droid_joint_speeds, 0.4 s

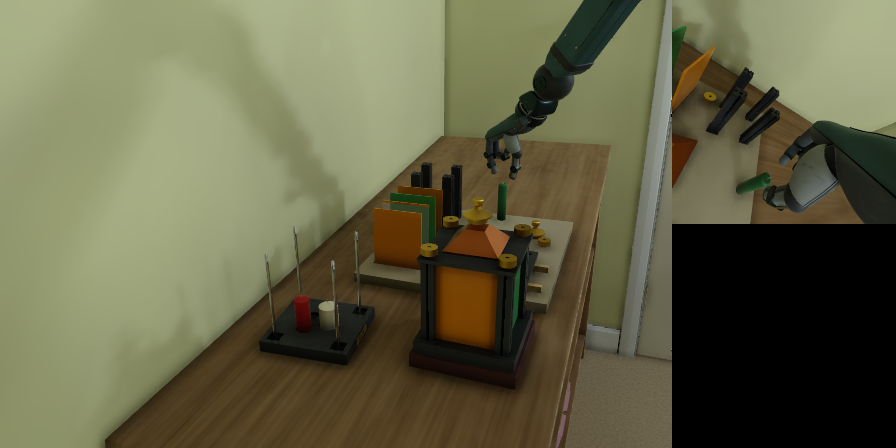R joints 65 40 103 0 -8, 327 -541 915, -7 -5 -100, 53 -85 0, 21, tips 15 22 125, 15 73 126, 6 43 74. Torso joints 662. Base. Camera 750 738 1353, -4 -92 -38, -100 6 -6

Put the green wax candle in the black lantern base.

[0.00, 0.13, -0.01, -0.13, 0.00, 0.78, 0.000, 0.000, 0.000, 0.000, 0.000, 0.000, 0.000, 0.000, 0.000, 0.000, 0.000, 0.000, 0.000]
